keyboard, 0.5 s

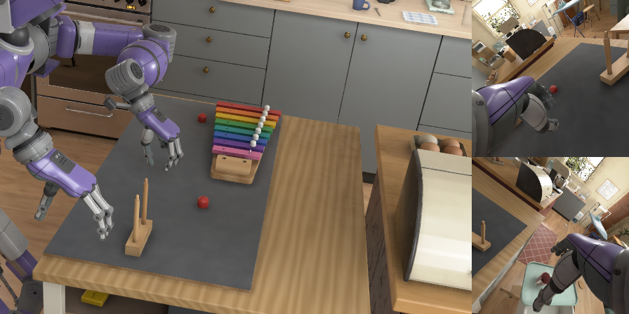R -202 670 951, 0 100 0, 99 0 -14, 96, tips 15 -12 123, 21 106 124, 4 106 125, -13 107 122. L -93 798 1404, 1 100 0, -96 1 29, 27, tips 15 -26 124, 24 -68 125, 6 -67 126, -10 -40 66. Base. Camera 1767, 6 48 88, 99 -12 0

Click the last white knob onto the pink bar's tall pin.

L> a105 f18 s44 q13
